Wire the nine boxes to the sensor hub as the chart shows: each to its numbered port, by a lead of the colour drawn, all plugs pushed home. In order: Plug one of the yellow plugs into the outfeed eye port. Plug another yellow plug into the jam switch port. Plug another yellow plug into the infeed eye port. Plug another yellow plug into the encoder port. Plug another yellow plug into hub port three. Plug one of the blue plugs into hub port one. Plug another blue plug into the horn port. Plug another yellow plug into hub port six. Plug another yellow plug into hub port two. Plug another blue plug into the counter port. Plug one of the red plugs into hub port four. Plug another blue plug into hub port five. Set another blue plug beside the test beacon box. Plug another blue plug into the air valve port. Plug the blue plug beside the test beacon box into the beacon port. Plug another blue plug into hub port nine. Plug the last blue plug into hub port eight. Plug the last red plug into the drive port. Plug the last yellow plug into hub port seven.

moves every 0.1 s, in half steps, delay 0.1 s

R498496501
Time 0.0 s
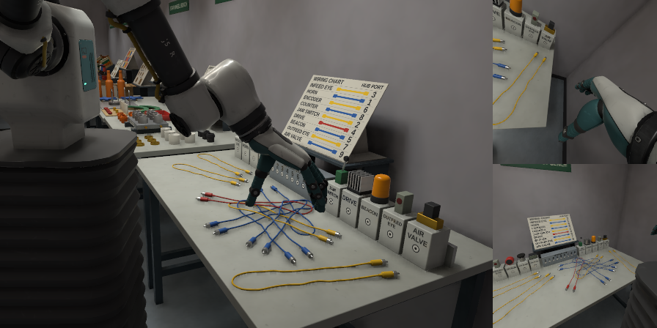C517 R520566403500600500600500504096t515488623i521606624m504606625r487607622l472604602e447462368

hold
Ri501500500r500489501l500498501
R498498504i502500500m501500500r500458494l502476507
Ri502500500m502500500r502437467l506446496
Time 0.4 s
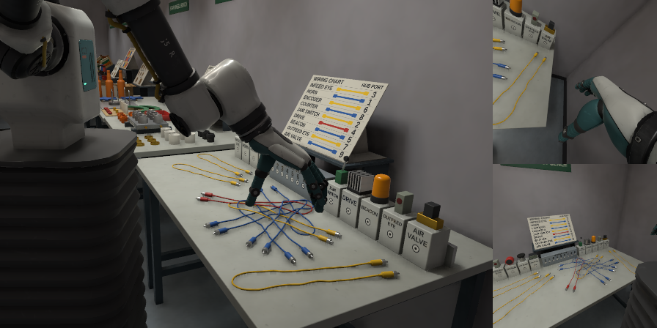C517 R520566402500600500600500504096t515488623i522605624m504606625r487599622l472602604e447462368

Rr503451448l507440468
Rl505463455
Rl501490466
Rl500500486
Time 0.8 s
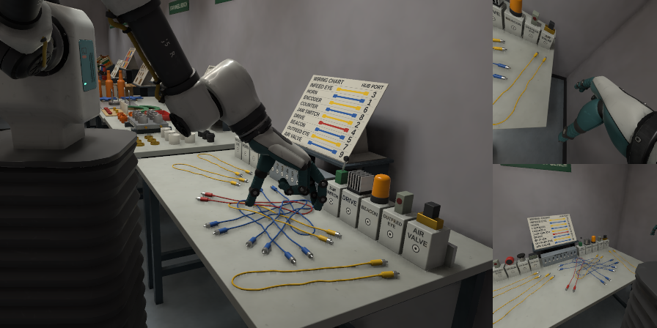C517 R520566403500600500600500504096t515488623i523606624m506606625r490540572l479537570e447462368

Rr500500498l500502495
Rr500501496l500501497
R500496503499496498500
R502494503496490498500r500500498
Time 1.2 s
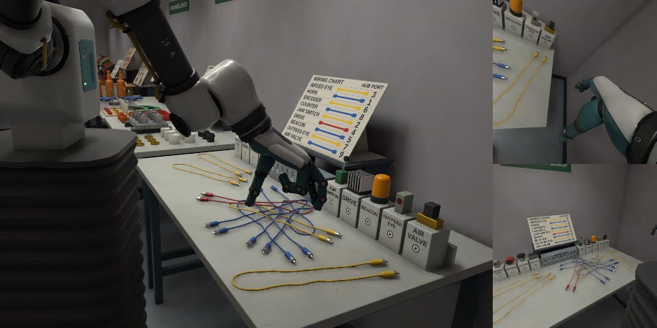C517 R520566403500600500600500504096t515488623i523606624m506606625r490540568l478539560e447462368

R504492502494484499500r500500499
R505492504492478499500
R505490504490472497500
R507490503487466495500
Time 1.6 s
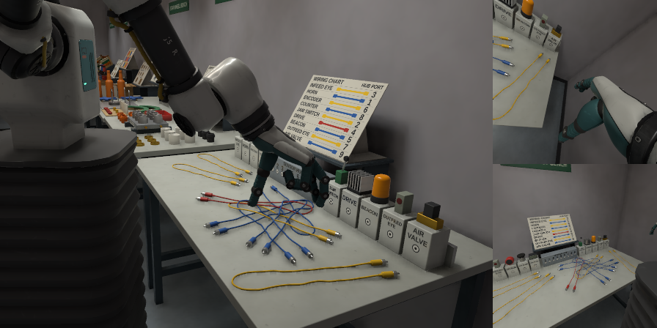C517 R521565403501600495599499517096t515488623i523606624m506606625r490540566l478539560e447462368

R508488501484460494500
R507488500481454494500
R508486497478450493500
R508486494475444493500
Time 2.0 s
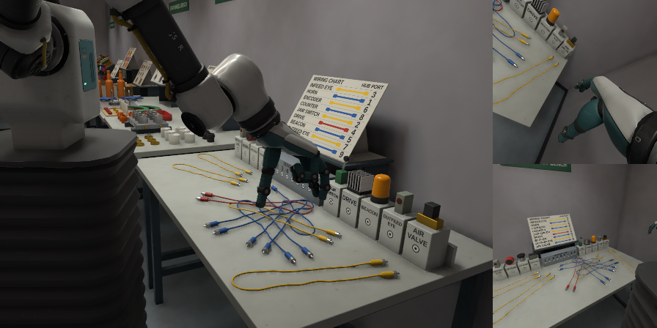C517 R523564402508599485589499545096t515488623i523606624m506606625r490540566l478539560e447462367

R509486491470438492500
R505488487467434491500
R503488483467432491500
R501488477464428491500
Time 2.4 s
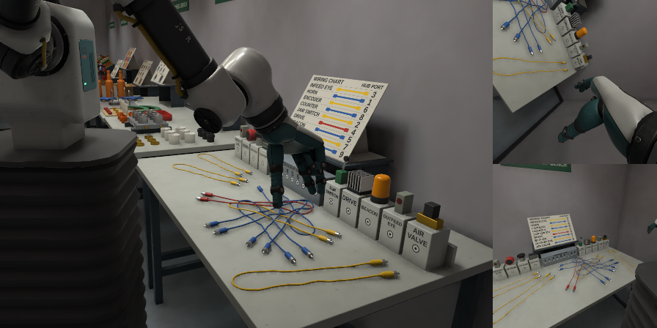C517 R526561399524593472562508578096t515488623i523606624m506606625r490540566l478539560e446463366

R502488472460424491500
R500490466458422493500
R498492462458422495500
R493492456456420497500
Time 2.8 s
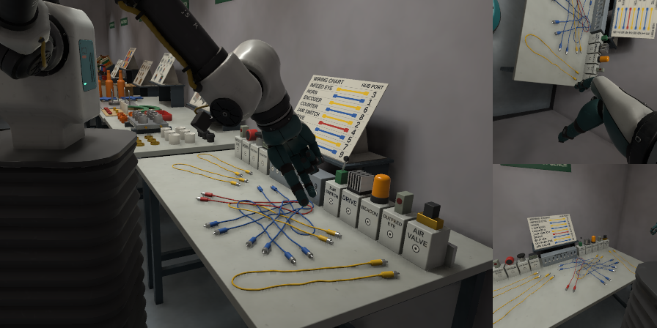C517 R527560393544583466521527594096t515488623i523606624m506606625r490540566l478539560e445463365

R492492450453418499500
R490494444455418502500
R488494440456420507500
R482494437457420508500
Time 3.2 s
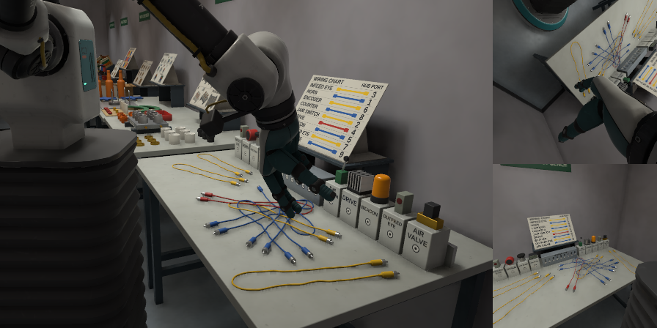C517 R527558382565571475465558574096t515488623i523606624m506606625r490540566l478539560e444464363

R479492432458422513500
R476492427458426517500
R472490425461428520500
R468488423464432525500
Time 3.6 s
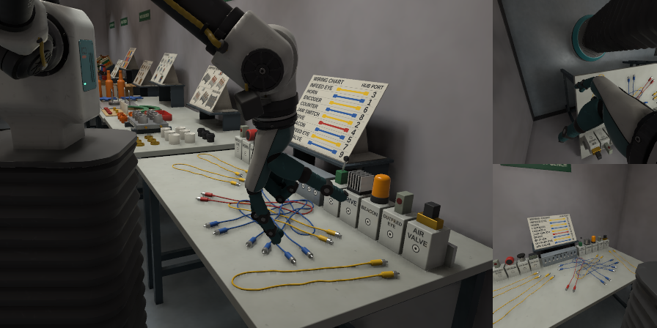C517 R523558367569572492431568525096t515488623i523606624m506606625r490540566l478539560e442465362

R465486422468436527500
R462484424470442531500
R459480424474446533500
R457478428477454533500
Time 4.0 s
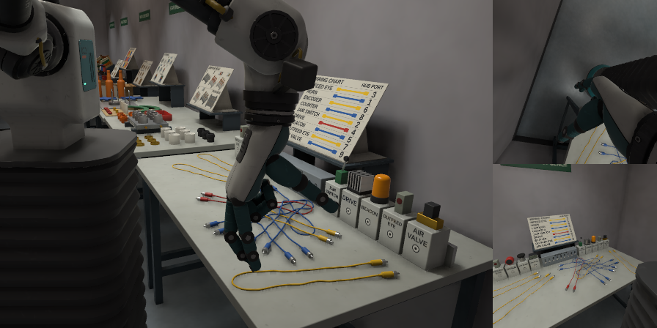C517 R515556351554584503419553477096t515488623i523606624m506606625r490540566l478539560e441465361

R457476432480458534500
R456476438482464534500
R457474442485468535500
R459474448489474532500
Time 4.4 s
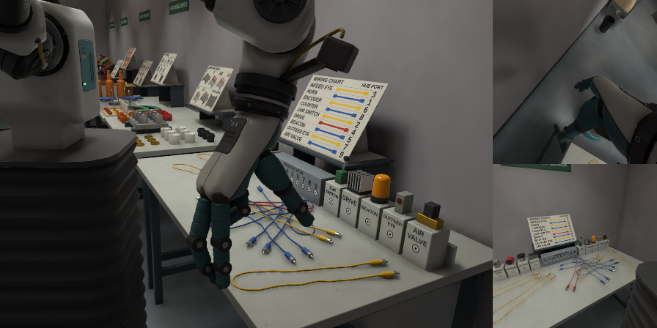C517 R506552337532595504420529447096t515488623i523606624m506606625r490540566l478539560e440466360

R462474456491478529500
R464476462492482527500
R468478469494484523500
R472480473495488521500
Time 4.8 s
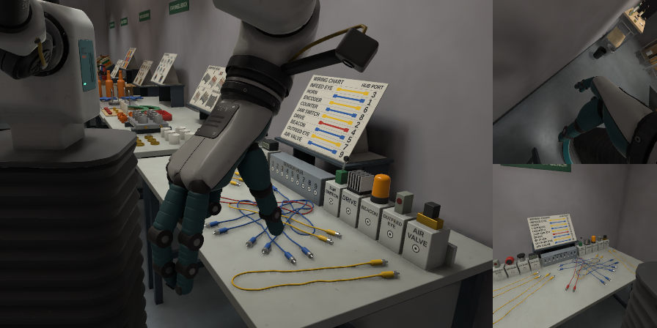C517 R498548327512599502425510434096t515488623i523606624m506606625r490540566l478539560e440466359

R476482480497492517500
R481484487498494514500
R488490494499496508500
R493494497
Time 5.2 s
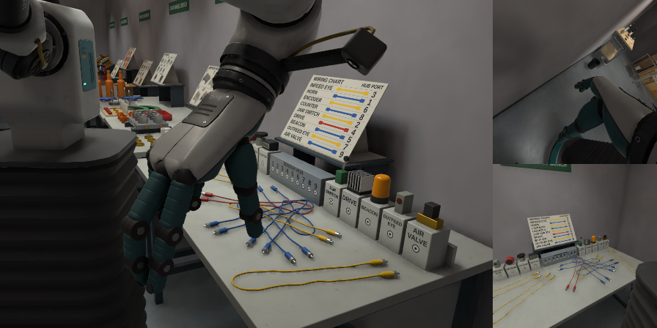C517 R494545322501600500429501429096t515488623i523606624m506606625r490540566l478539560e440466359

hold
hold
R498496504
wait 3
R498494504
R496492505
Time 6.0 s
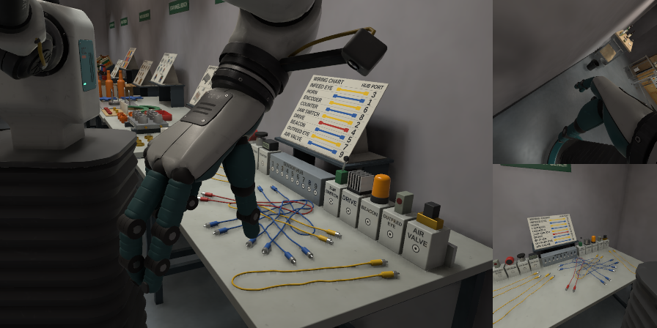C517 R493545322500600500429500429096t515488623i523606624m506606625r490540566l478539560e440466359

hold
hold
hold
B500500501
B500500506
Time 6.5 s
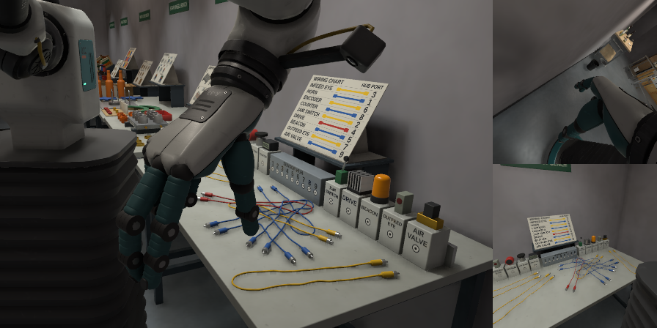C517 R493544322500600500429500429096t515488623i523606624m506606625r490540566l478539560e439466359

B501499516
B502498526
B503497535
B504497544
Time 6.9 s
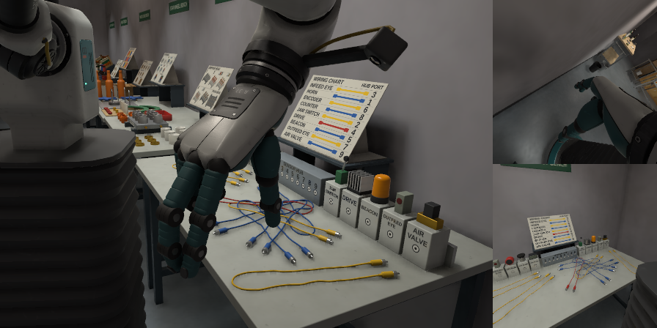C517 R501544328500600500434500425096t515488623i523606624m506606625r490540566l478539560e444466361

B504496553
B504495561
B505495567
B506495572
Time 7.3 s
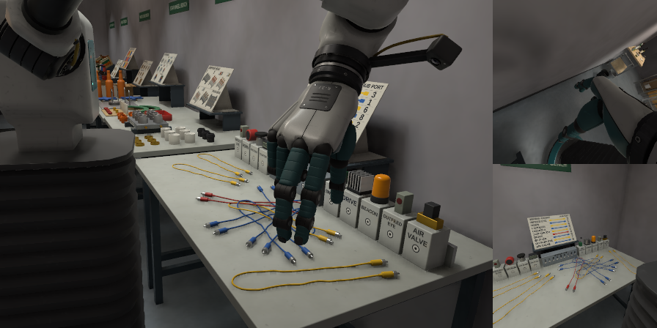C517 R525544346500600500447500415096t515488623i523606624m506606625r490540566l478539560e462466368

B506495577
B506495578
B506494580
B506494582
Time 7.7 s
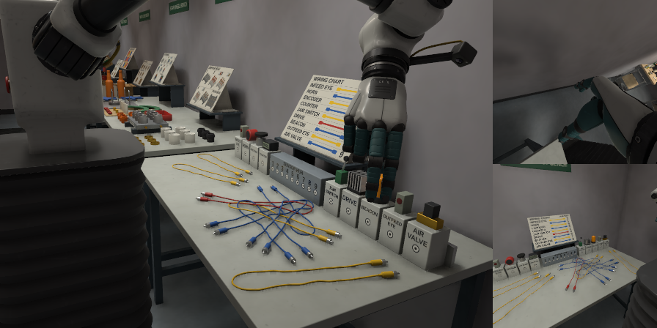C517 R553544377500600500468500405096t515488623i523606624m506606625r490540566l478539560e485466384

B506495581
B506495578
B506494574
B505495570
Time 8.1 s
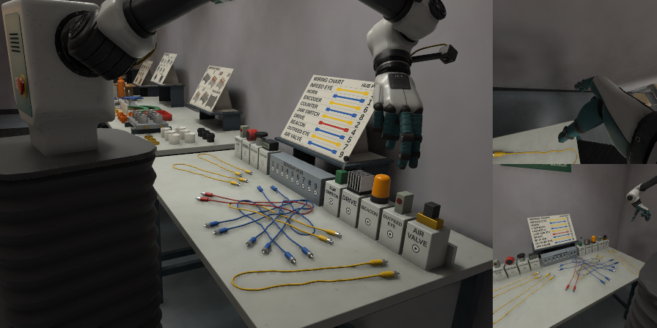C517 R572544414500600500491500400096t515488623i523606624m506606625r490540566l478539560e506466405

B505496564
B504496557
B503496549
B503497539
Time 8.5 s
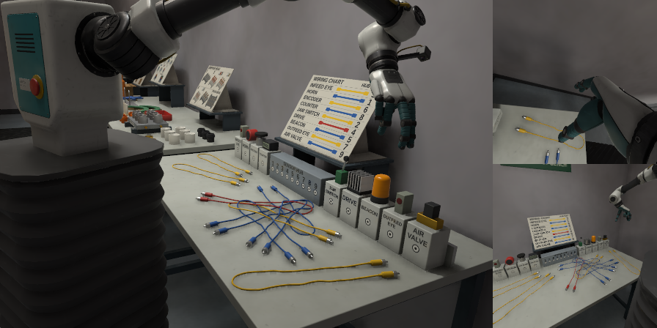C517 R581544446500600500509500400096t515488623i523606624m506606625r490540566l478539560e518466426

B503498530
B502499521
B500499511
hold
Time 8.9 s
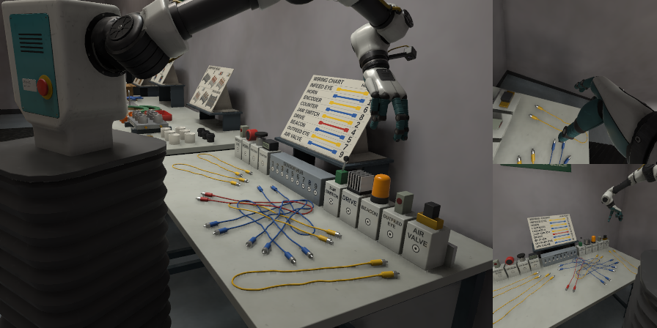C517 R583544461500600500518500402096t515488623i523606624m506606625r490540566l478539560e522466437

hold
hold
hold
hold
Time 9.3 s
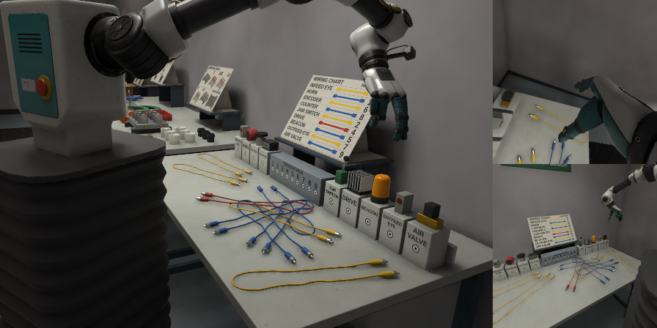C517 R583544461500600500518500402096t515488623i523606624m506606625r490540566l478539560e522466437

hold
R497502500
R496512498e502520499
R496524498e502532499
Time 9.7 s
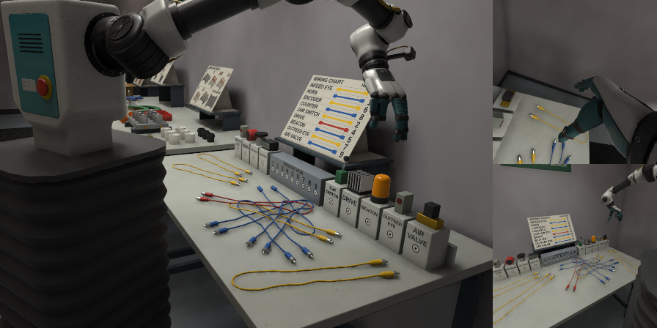C517 R583544461500600500518500402096t515488623i523606624m506606625r490540566l478539560e523466438

R497534500e502544499
R498538501e503548500
R496548501e504554499
R496552501e504554499
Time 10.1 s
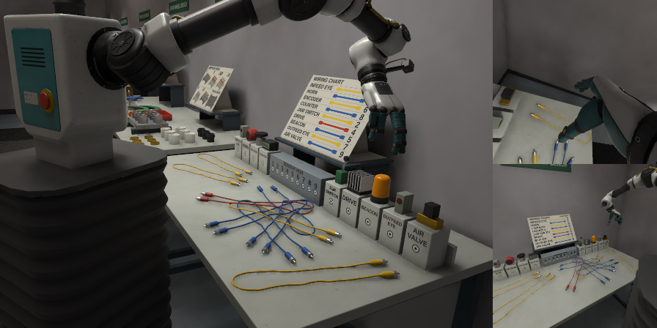C517 R583552461500600500518500402096t515488623i523606624m506606625r490540566l478539560e523473438

R497544500e504550499
R497538500e504548499
R497540500e504548499
R497538500e504546499
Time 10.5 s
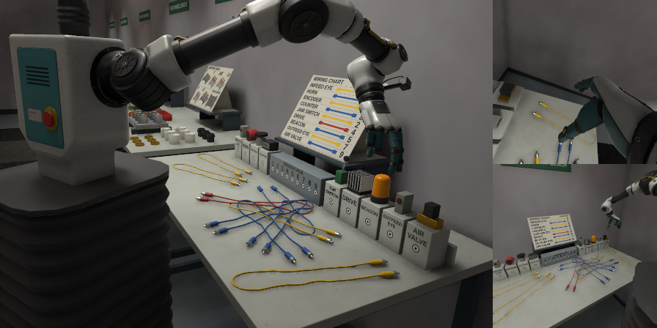C517 R583563461500600500518500402096t515488623i523606624m506606625r490540566l478539560e524483437

R497536500500500500500e504544499
R496532501e503544498
R496536501e505546497
R497536500e505548497
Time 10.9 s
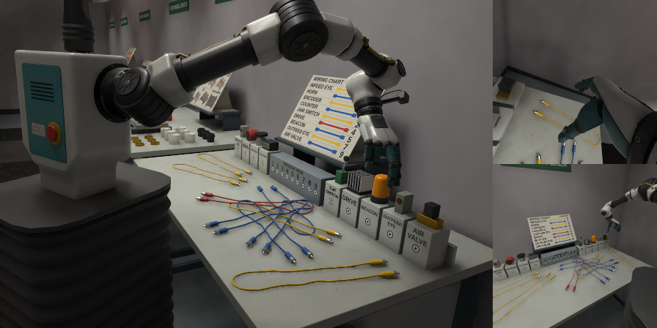C517 R583572461500600500518500402096t515488623i523606624m506606625r490540566l478539560e524492437

R497540500e505550497
R496540498e505550497
R496538498498500501500e505548497
R497536500e505548497
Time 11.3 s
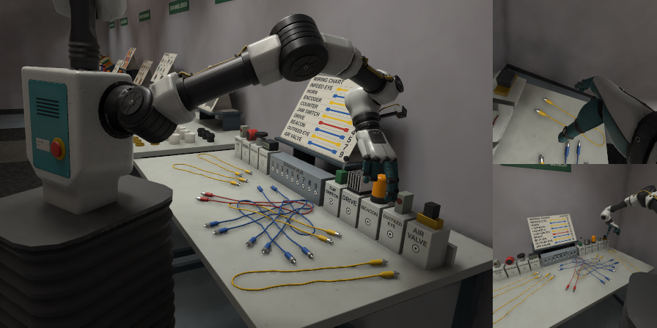C517 R583580461500600500518500402096t515488623i523606624m506606625r490540566l478539560e525501436

R496542501e507554495
R497542500e507554493
R497542500e507554493
R497540500e506554491
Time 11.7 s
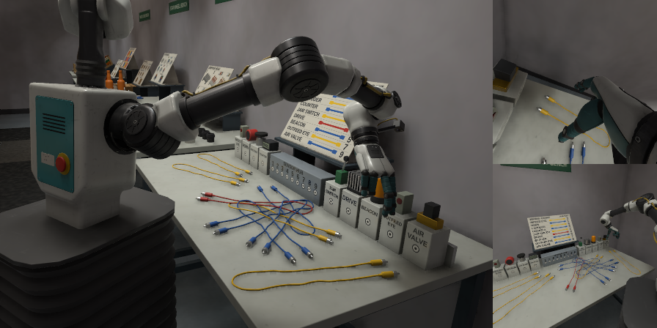C517 R583590461499600499518499402096t515488623i523606624m506606625r490540566l478539560e526511435

R497544500e508558490
R496544498e506560488
R496540498e505558487
R496530498502500499500e504556485
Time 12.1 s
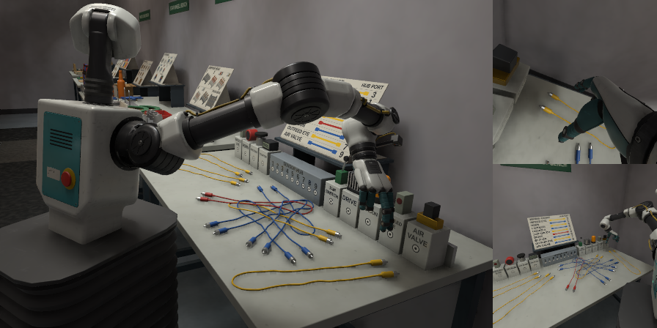C517 R583599461499600499518499402096t515488623i523606624m506606625r490540566l478539560e527522433

R496520501e502548486
R497508500e501530492
R496500498
hold
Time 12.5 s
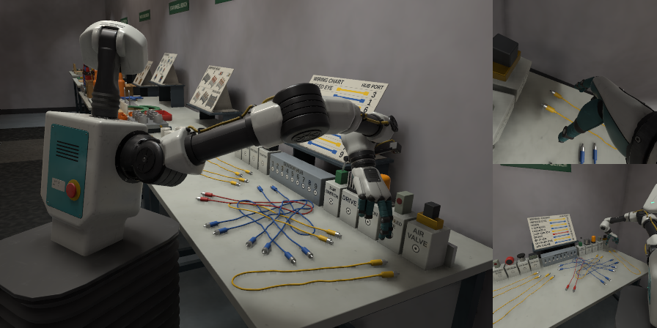C517 R583603461500600500518500402096t515488623i523606624m506606625r490540566l478539560e527531430

hold
hold
hold
R497538495t500503501i500496501m500497500
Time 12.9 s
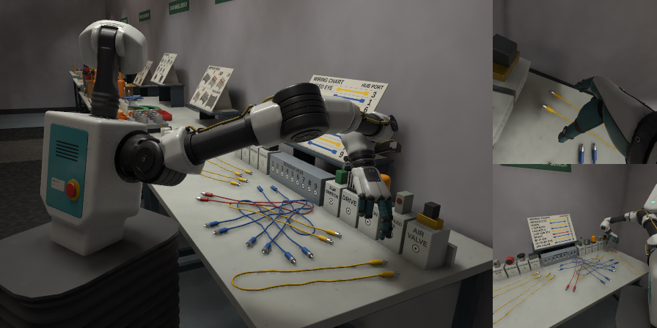C517 R583603461500600500518500402096t515488623i523606624m506606625r490540566l478539560e527531430

R494570492t500512501i500485501m500488500
R494560492m500488500
Rt500512500i501489500m500488500
Rt500511500i501489500m500488500
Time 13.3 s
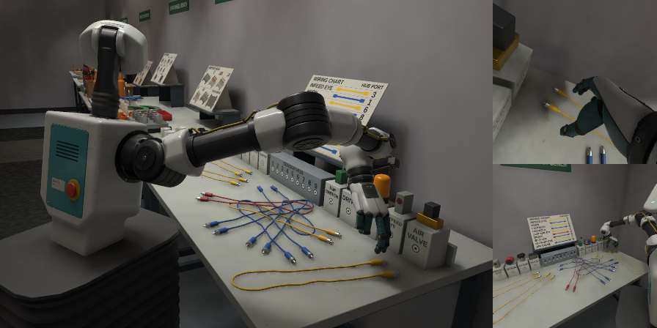C517 R583614460500600500518500402078t515499624i523591625m506595625r490540566l478539560e529535430

R496496501t500513500i500488500m500488500
Rt500513500i500489500m500488500
Rt500511500i500488500m500488500
Rt500510500i500488500m500488500
